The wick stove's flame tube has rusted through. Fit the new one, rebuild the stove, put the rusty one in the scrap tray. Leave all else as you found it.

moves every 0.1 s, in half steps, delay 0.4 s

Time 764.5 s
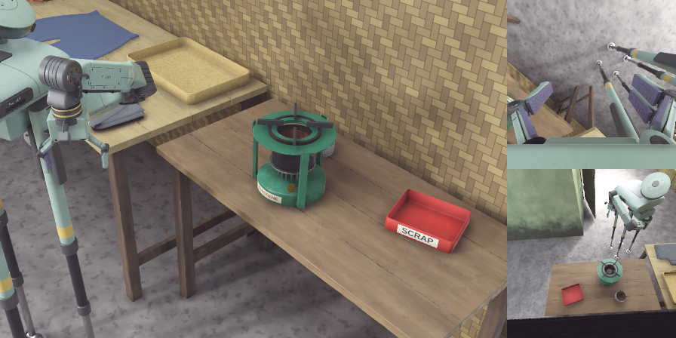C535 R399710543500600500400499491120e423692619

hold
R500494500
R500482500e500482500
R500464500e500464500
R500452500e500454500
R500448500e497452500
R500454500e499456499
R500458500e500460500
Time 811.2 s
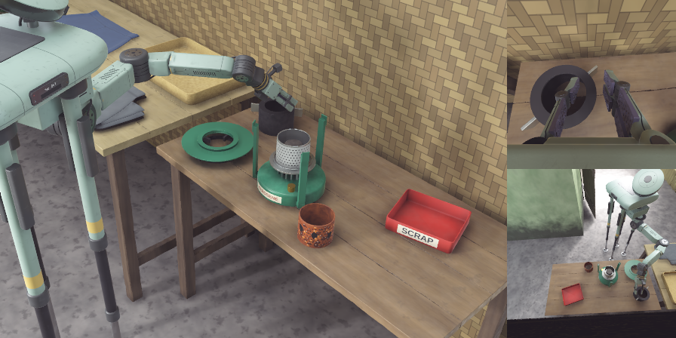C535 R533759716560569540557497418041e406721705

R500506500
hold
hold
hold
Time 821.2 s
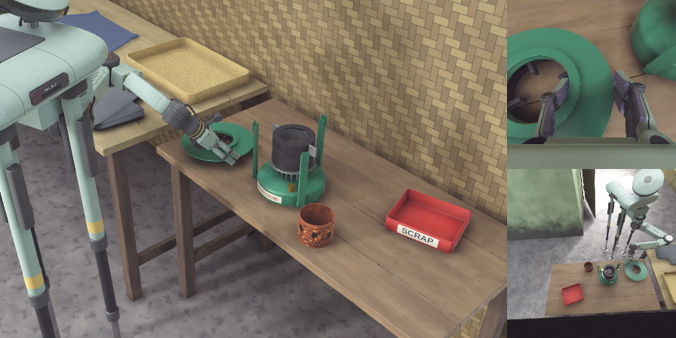C535 R484779667562573530544499410071e379725710

R515394484503506500500
R521394479503508500500
R528396469503510500500
R535404462503514500500
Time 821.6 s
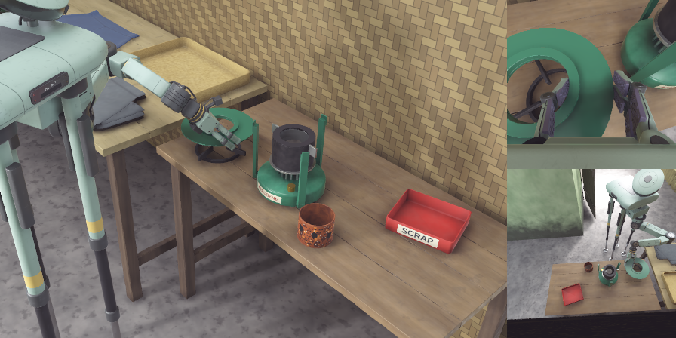C535 R484761666562573529543499410071e380716710

R545418452501518499500
R555426442501520499500
R560446433501522499500
R566462425501526499500
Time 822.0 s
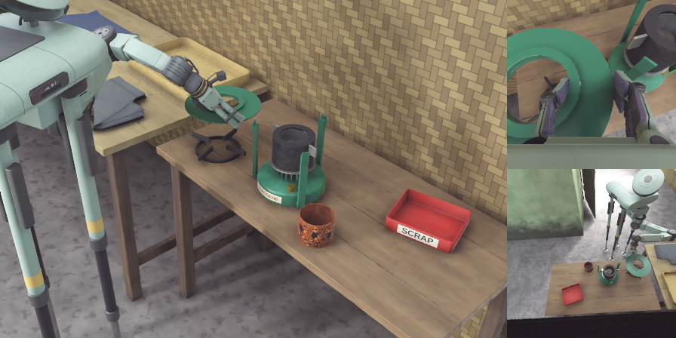C535 R488739662563573526538500408071e384703708

R570480420501528499500
R570492420501528499500
R573500418501530499500
R570506420501528499500
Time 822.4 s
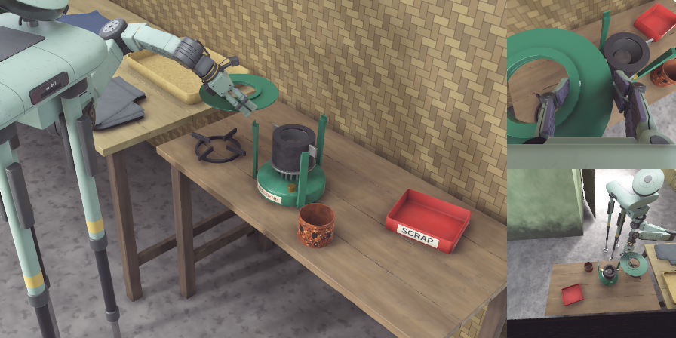C535 R499723649567573516524500403071e397696704

R569516422501526499500
R566526428501526499500
R549538445501520499500
R528546469501510499500
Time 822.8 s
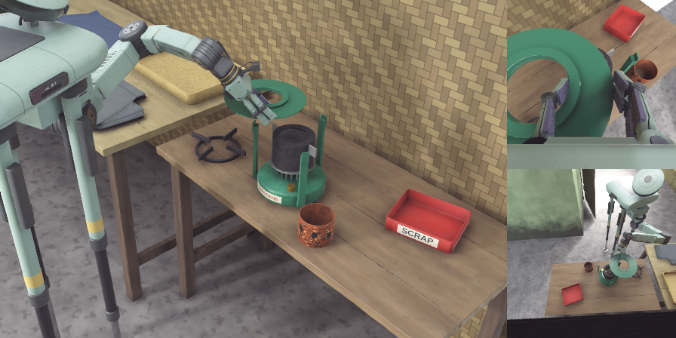C535 R515721631568573501502499400071e414695697

R511534489501504499500
R501518499
hold
hold
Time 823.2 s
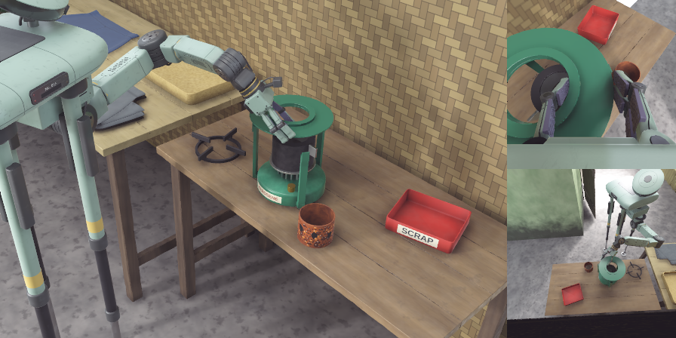C535 R529726616567573488483499401071e428699689

hold
R500510500
R500520500501500499500
R497524500
